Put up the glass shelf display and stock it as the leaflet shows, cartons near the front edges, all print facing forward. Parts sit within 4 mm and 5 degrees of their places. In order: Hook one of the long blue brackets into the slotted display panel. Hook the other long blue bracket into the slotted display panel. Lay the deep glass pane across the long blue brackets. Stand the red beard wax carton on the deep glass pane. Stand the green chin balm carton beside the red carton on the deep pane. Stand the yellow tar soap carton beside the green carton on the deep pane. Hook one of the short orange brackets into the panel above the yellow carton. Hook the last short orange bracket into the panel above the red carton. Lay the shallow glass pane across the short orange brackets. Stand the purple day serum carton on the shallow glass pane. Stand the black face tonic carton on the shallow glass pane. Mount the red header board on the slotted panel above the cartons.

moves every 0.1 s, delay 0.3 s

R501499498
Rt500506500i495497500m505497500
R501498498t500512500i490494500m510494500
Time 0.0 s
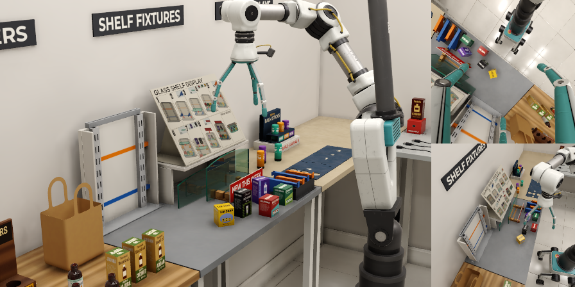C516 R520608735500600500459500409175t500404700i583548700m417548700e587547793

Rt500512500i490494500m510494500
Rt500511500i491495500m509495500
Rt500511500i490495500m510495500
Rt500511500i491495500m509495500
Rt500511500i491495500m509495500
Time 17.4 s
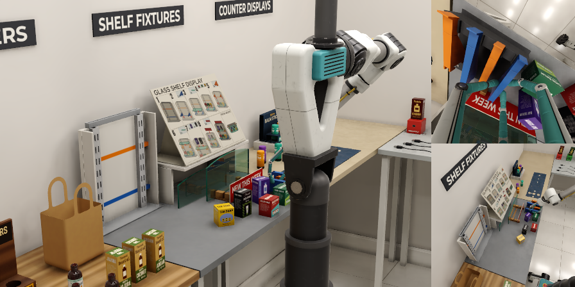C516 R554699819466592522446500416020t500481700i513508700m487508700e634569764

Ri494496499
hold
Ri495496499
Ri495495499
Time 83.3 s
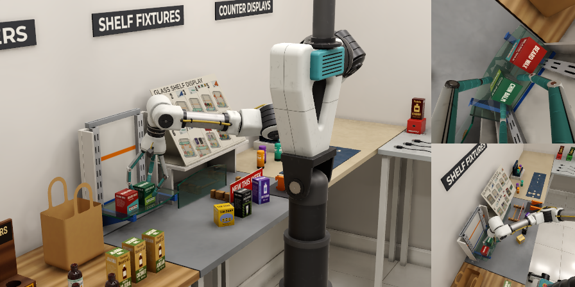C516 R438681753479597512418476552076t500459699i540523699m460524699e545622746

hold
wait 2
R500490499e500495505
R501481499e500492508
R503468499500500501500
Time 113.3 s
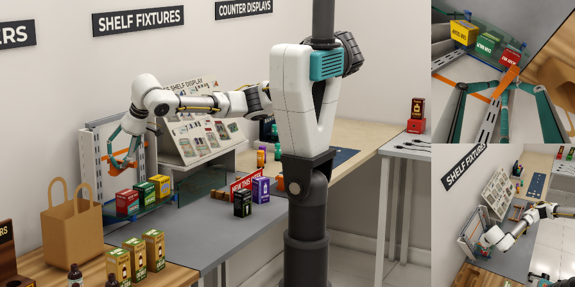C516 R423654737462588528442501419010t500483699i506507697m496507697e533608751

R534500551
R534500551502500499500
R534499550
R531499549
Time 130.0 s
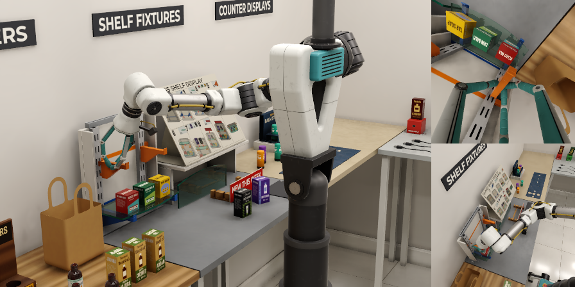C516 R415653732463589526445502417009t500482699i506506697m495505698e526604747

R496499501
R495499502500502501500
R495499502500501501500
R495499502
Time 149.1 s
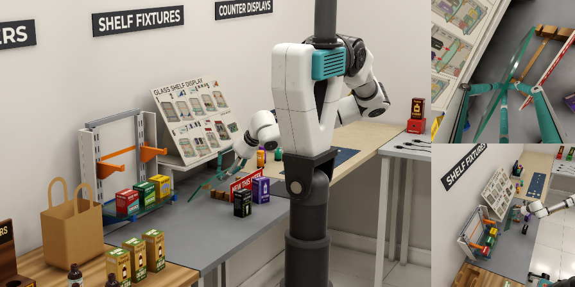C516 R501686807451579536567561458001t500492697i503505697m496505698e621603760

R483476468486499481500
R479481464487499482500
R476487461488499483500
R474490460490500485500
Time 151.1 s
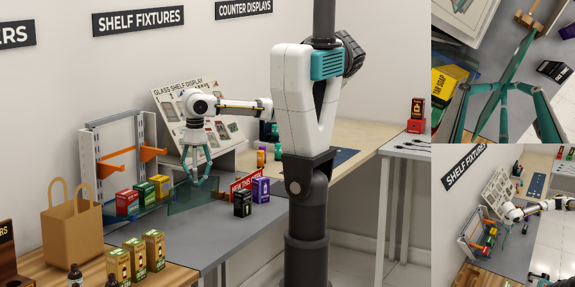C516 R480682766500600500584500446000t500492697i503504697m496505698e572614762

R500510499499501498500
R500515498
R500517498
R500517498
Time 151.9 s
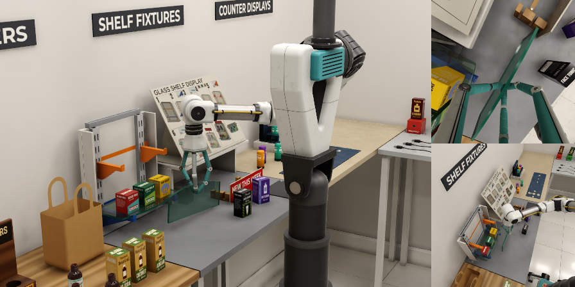C516 R480689766502600499584498445000t500492697i503504697m496504698e570617760

R501498499
hold
hold
hold
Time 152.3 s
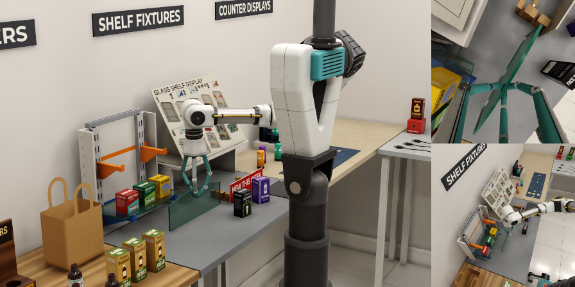C516 R480691766502600499584498445000t500492697i503504697m496504698e570617760

hold
R500498499
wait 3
R500499498t500515494i482488490m519488490
Rt500499500i500500501m500500501
R500501498i501500500m499500500
R501505498t500499500i501500500m499500500
R501510498500500501500
R502513498501500501500
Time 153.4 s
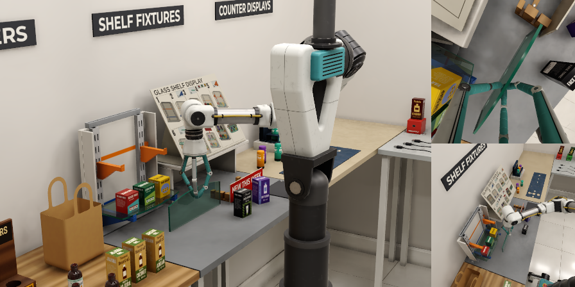C516 R480691766502600499584498445004t500489698i504506698m494506699e570617760

R502514498t500502499i499499499m501499499
R501513498501500501500
R501510498
R501506499
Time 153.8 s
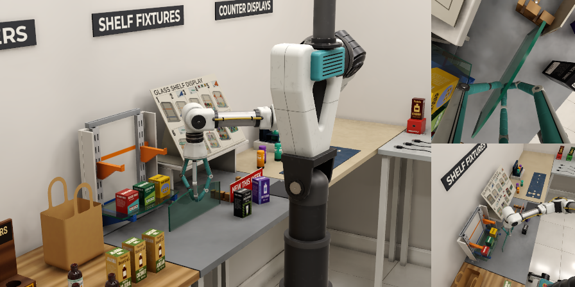C516 R480695766501600500584499445006t500489697i505506698m493506698e571619759

Rt500502500i498499500
hold
Rt500494503i500497502m496500502
Rt500494502
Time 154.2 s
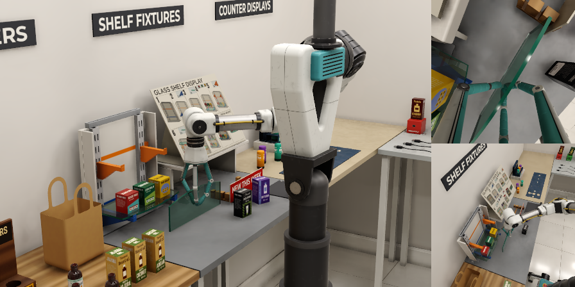C516 R480698766500600500584500445005t500489697i505506698m494506698e571619758

Ri499496501
Rt500501500i500499500m501499500
Rt500515495i485491492m517490492
Rt500527489i471483483m531482483
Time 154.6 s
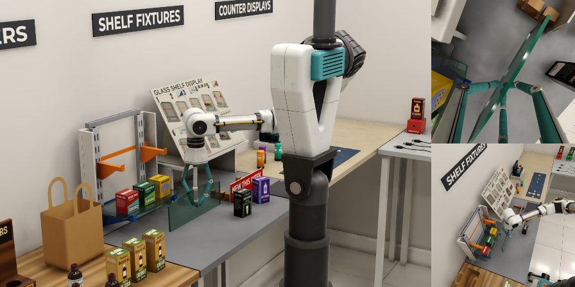C516 R480698766500600500584500445010t500484699i505503700m490506700e572619758

Rt500532485i462478475m538478477
hold
hold
hold
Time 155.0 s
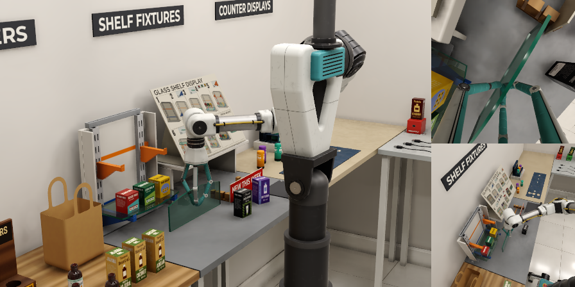C516 R480698766500600500584500445000t500490697i502503698m495503697e572620758

hold
hold
R499496498
hold
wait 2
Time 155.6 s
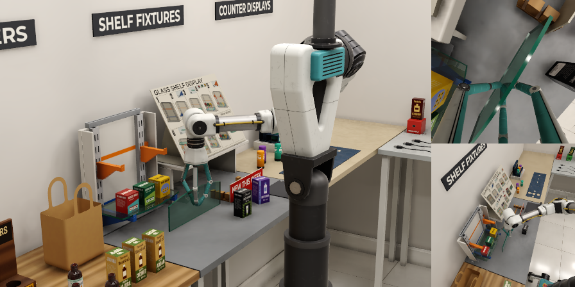C516 R480698766500600500584500445000t500490697i502503698m495503697e572620758

R502489498
R503478498
R505462496
R506448494501500501500
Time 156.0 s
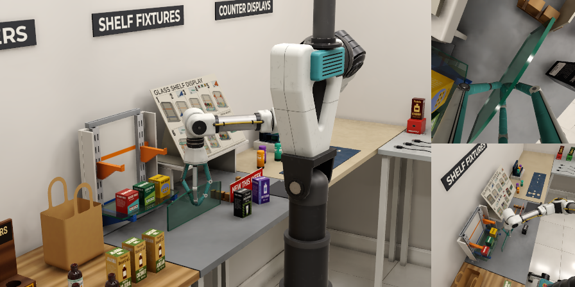C516 R480698766500600500584500445000t500490697i502503698m495503697e571619758

R507438491502500502500e511486511
R507432489503500505500
R506432485505500508500
R504432481507500512500
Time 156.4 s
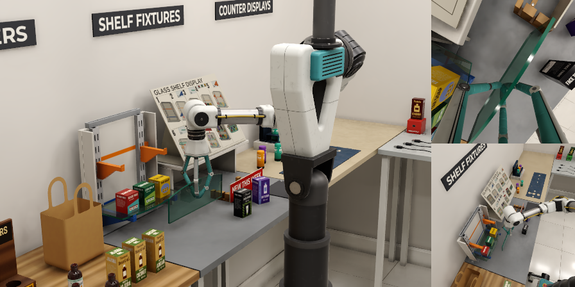C516 R482686765499600500584501445000t500490697i502503698m495503697e574615762

R502437478509499515500
R500443476511499518500
R499449476512499519500
R497453476512499520500
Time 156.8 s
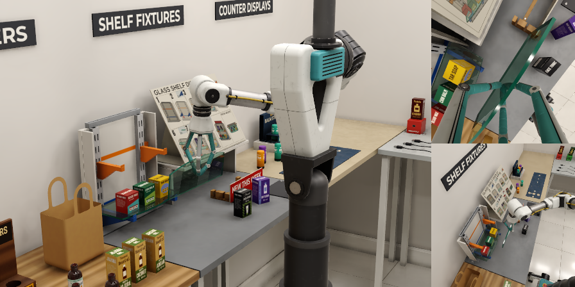C516 R483664761489599507583513446000t500490697i502503698m495503697e580611765

R494458478512499520500
R492464480512499520500
R488472483512499520500
R484478485513499520500
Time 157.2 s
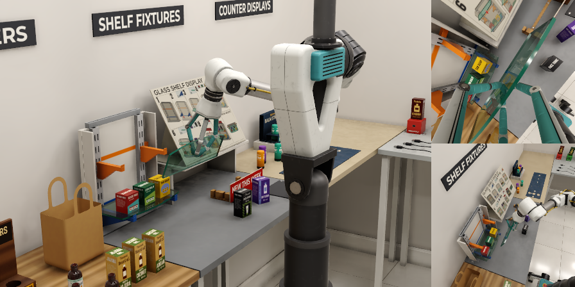C516 R480647755468593520578538450000t500490697i502503698m495503697e587610766

R480486488513499520500e510518487
R477491490513499520500
R475498493512499520500
R472503496513499520500
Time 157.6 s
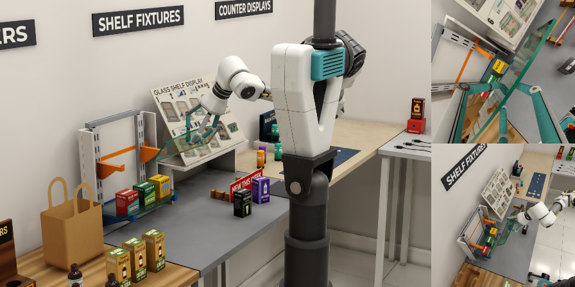C516 R475638751448579532567561458000t500491697i502503698m495503697e589614763

R469508497513499521500
R467510498513499520500t500528488
R463513499512499520500
R460514501512499519500
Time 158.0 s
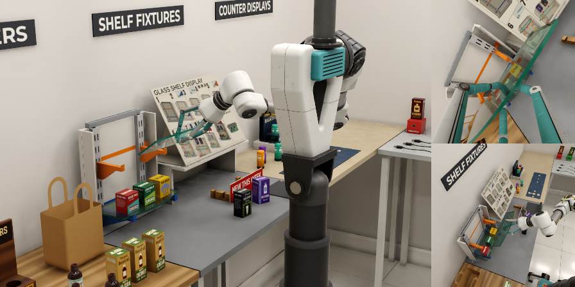C516 R465637750431560541551580468000t500491697i502504698m495503698e592622757

R458516502511499517500
R458515504510499515500
R465513503508499512500
R473509502506499509500
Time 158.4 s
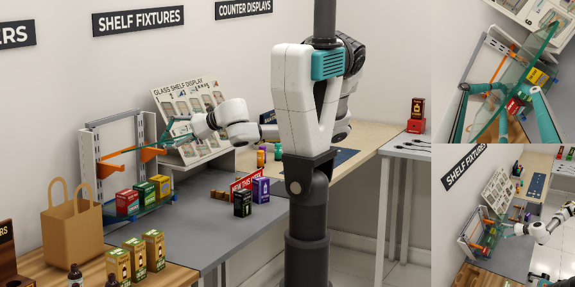C516 R451640751420538547532593480000t500491697i502504698m495504698e590630749

R484504501
hold
R498498499501500501500
hold
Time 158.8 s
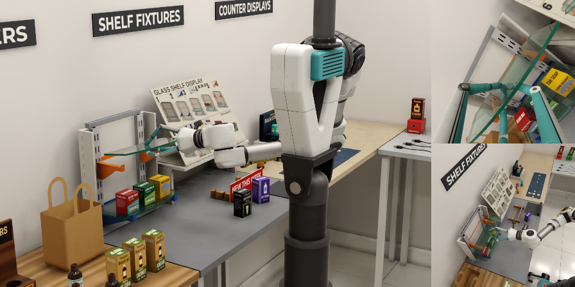C516 R440644752416523549520597489000t500492697i502504698m495504698e585635744

hold
hold
R499501499502500499500
R498504501503499498500
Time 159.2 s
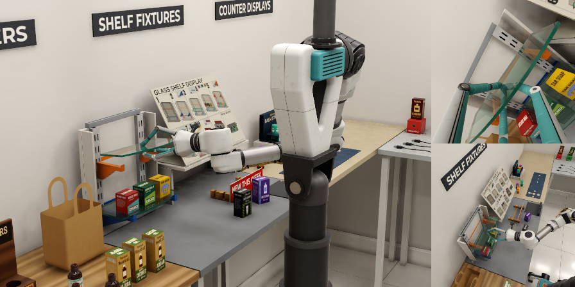C516 R438645752415521549518598490000t500492697i502504698m495504698e585635744

R495507502505499498500
R493508503505499498500
R492507504
R492505504
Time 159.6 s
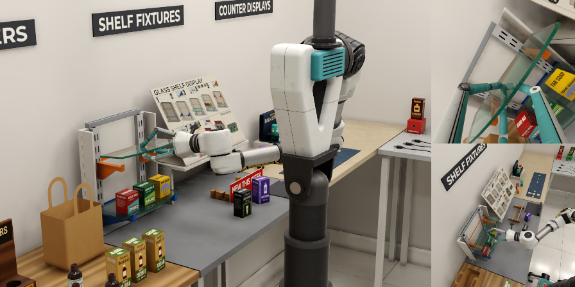C516 R438646753415521549520598493000t500492697i502504698m495504698e584635744

R495503505
R498501505
R496501504500501500500
R491501504500503500500
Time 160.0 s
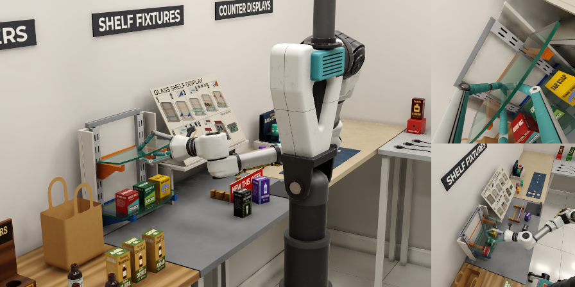C516 R435649755415521549521598495000t500492697i502504698m495504698e582635744

R486502504500504500500
R484502505
R487504504
R492506503500501500500
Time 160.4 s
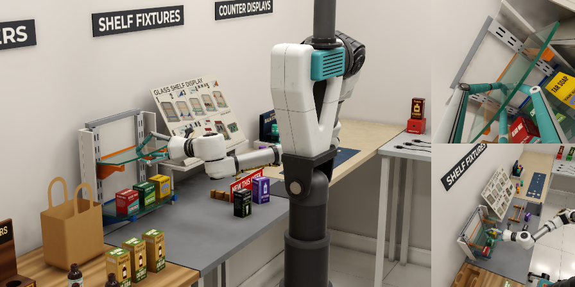C516 R432650757417521551521598495000t500492697i502504698m495504698e579636743

R495506501
R497504501
R498501500
hold
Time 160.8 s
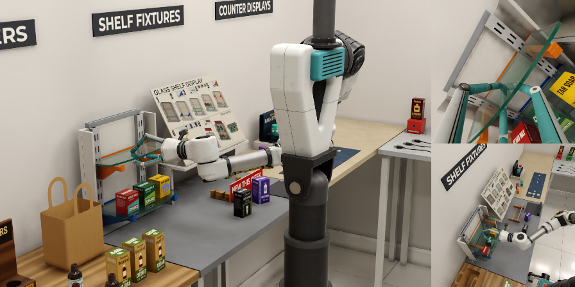C516 R429653759418521553521598494000t500492696i502504698m495504698e575637741

hold
hold
hold
R500499498
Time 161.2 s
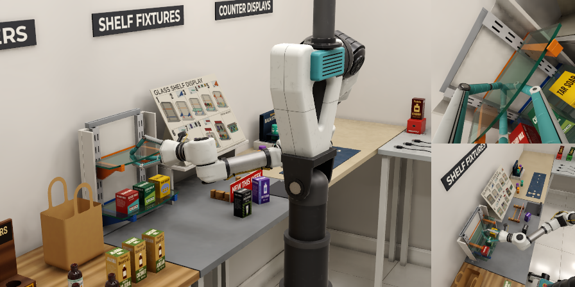C516 R428653759418521553521598494000t500492696i502504698m495504698e575637741

R501500498
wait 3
R500500498t500514495i481487490m519488491
Rt500501500i500500501m500500501
Rt500499500i501501500m499501500
Rt500499499i501501499
Rt500499499i501500499m499500499
Rt500499500i502501500m499501500
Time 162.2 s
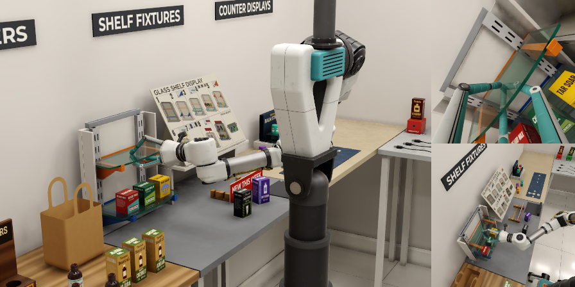C516 R428654759418521553521598494005t500489697i503505699m493505699e575637741

Rt500490501i511505500m491505500
Rt500485503i514506501m490505501
Rt500488502m491504501
Rt500497502i506502501
Rt500503500m498501500
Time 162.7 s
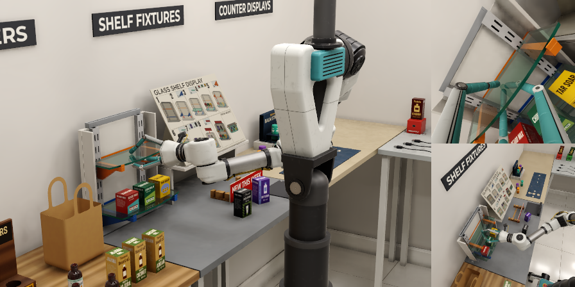C516 R428654759418521553521598494024t500478698i513509699m485509699e575637741

Rt500504500
hold
hold
R508499494
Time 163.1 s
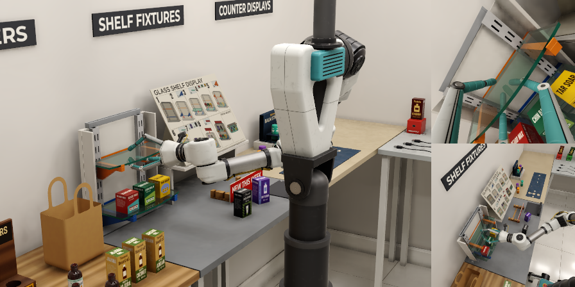C516 R428654759418521553521598494032t500477699i519511700m481511699e575637741

R517499488
R530499480501500500500
R539498475
R546497475
R550497480
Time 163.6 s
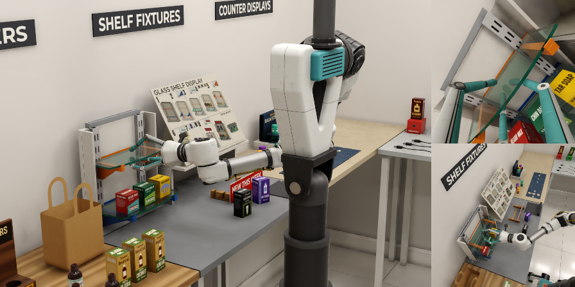C516 R431654757418521553521598494031t500478699i519511700m481511699e579638741

R555498497498501500500
R556499513495503500500t500497500i503501499m497502500
R550500521490506501500t500492500i508504499m492504500
R541502521485509501500t500487500i512507500m488507500
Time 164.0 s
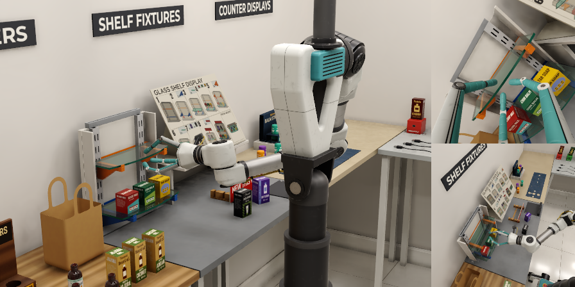C516 R447654750418521553521598495031t500478699i519511700m481511699e593637741

R533503518481511501500t500485500i513508500m487507500
R530503517479512501500t500490500
R529503516478512501500
R529503517478512501500
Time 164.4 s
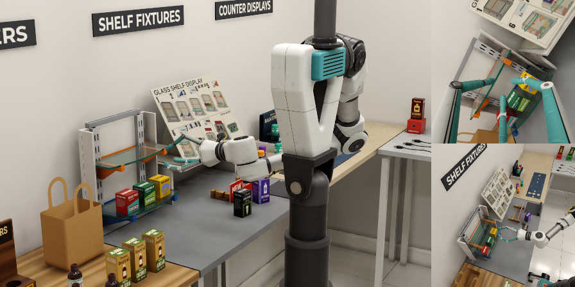C516 R463655757421527555520596481053t500467699i528517699m471516699e606632744

R529504517478512501500
R529504517479512501500
R529504517479512500500
R529503517479511500500
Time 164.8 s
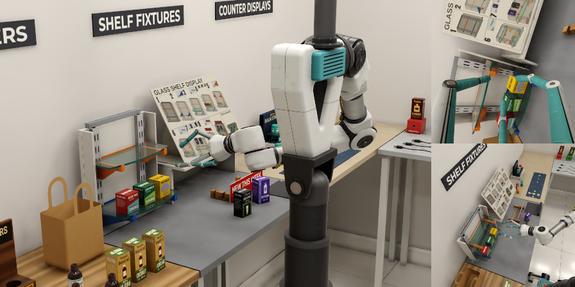C516 R473657763428541557514588455068t500460699i535521699m465520699e612628745

R528503517478511501500
R529503518478512501500
R529503518479513501500
R529503518479513500500
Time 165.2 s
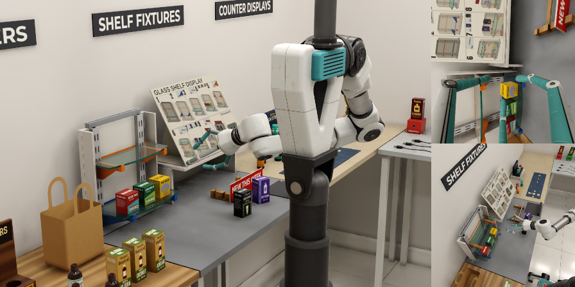C516 R483660769435554554507574433068t500460699i535521699m465520699e619622748

R529504518480514500500
R529504518481515500500
R529504518482517499500
R529504518483518498500
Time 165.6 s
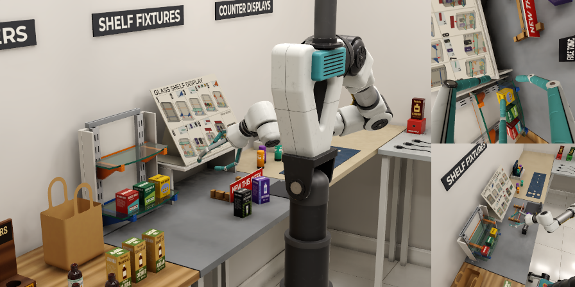C516 R493662776442566547495555417068t500460699i535521699m465520699e626612752

R528504518485519497500
R528504518486520497500
R528504518486520497500
R528504517486520497500
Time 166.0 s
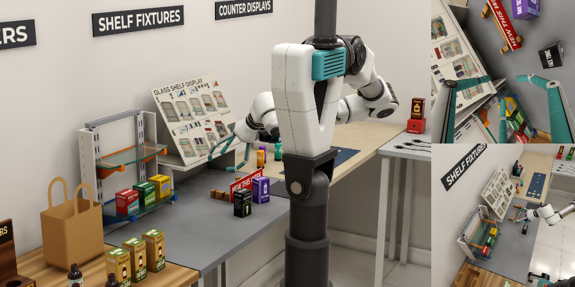C516 R504665782451576543479537410068t500460699i535521699m465520699e629604755

R528504518486520496500
R528504517486520496500
R528504518487521496500
R528504518487521497500
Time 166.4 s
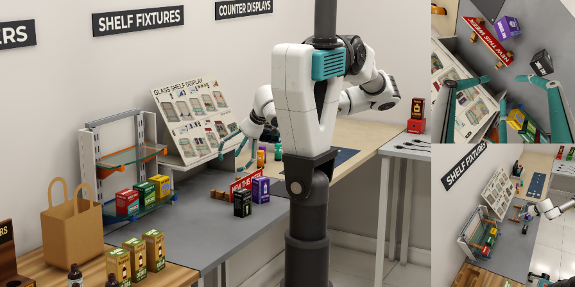C516 R514667788463584539459523412068t500460699i535521699m465520699e631599757

R528505518486521497500
R528505518486520497500
R528505519486520497500
R527508518487519496500
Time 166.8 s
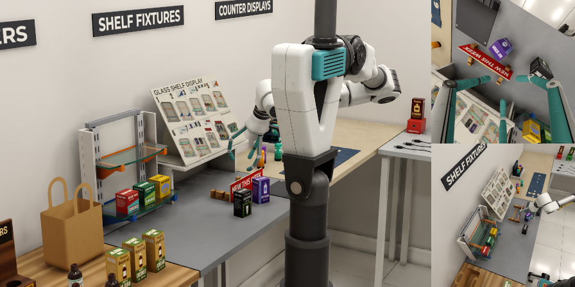C516 R524670794475591533440512421068t500460699i535521699m465520699e632594759

R523517516489517497500
R518528512491513498500
R511532506
R506528502498504499500
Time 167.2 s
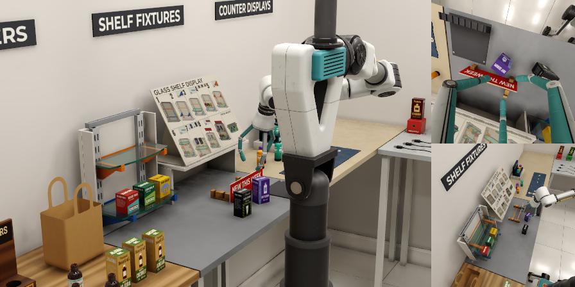C516 R534673800485596522423503436068t500460699i535521699m465520699e632591760

R502518499
hold
hold
R500499499500500500500
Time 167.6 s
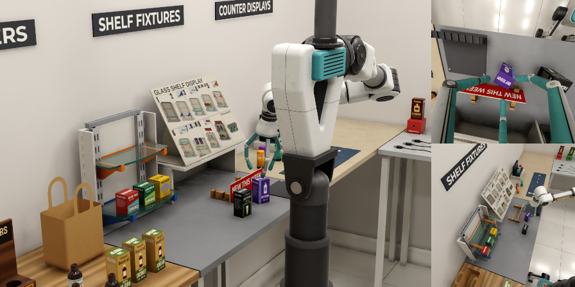C516 R538683802488598517418500443068t500460699i535521699m465520699e631596758

hold
hold
hold
R499503498
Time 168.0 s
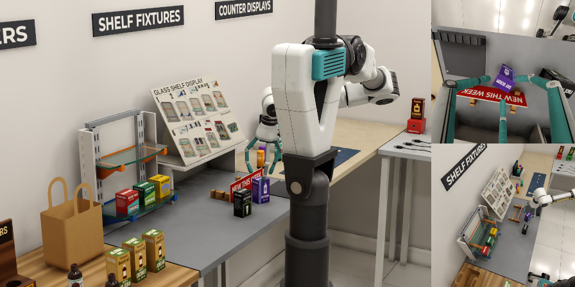C516 R538684803489598517418500443068t500460699i535521699m465520699e631597758

R499509498
R499515498
R499518498
R500518498
R500515498
